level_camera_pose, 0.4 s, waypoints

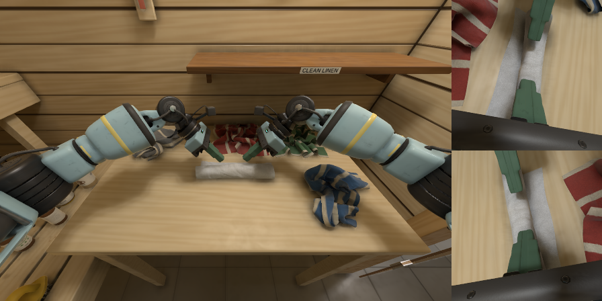R 72 354 361, -65 75 -10, 1 13 99, 0. L -20 354 359, 65 75 -11, -1 -13 -99, 0. Base. Head 0 42. Camera 1223, 0 67 74, 100 0 0
R518588340435575490501513599000 L495589340565575489499487401000 B500500500 E500500

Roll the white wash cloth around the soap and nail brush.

R518589339435576490500514599000 L495590339565576490500487401000 B499500500 E499500
